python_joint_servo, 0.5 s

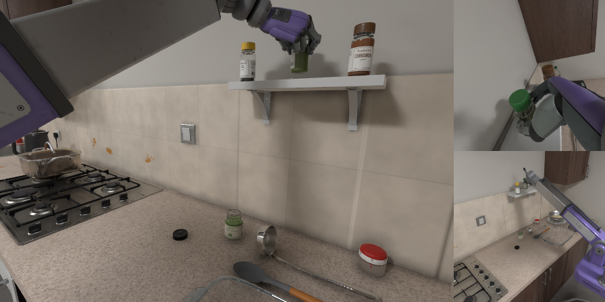R joints -1 119 292 -41 -69 108, 903 -100 569, 84 0 -55, 0 -100 0, 35, tips 16 19 122, 24 68 123, 7 70 122, -8 29 64, -17 31 57. Torso joints 703. Camera 287 -304 436, 80 56 -22, 58 -82 1
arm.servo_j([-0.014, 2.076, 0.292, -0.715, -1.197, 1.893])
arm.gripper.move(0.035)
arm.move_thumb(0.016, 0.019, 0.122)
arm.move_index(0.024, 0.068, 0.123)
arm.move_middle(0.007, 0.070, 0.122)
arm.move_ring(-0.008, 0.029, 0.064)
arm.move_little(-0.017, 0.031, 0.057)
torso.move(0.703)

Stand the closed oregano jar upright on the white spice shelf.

arm.servo_j([-0.013, 2.065, 0.290, -0.703, -1.209, 1.887])
arm.gripper.move(0.020)
arm.move_thumb(0.020, 0.051, 0.111)
arm.move_index(0.022, 0.053, 0.119)
arm.move_middle(0.006, 0.055, 0.117)
arm.move_ring(-0.009, 0.029, 0.063)
arm.move_little(-0.016, 0.031, 0.058)
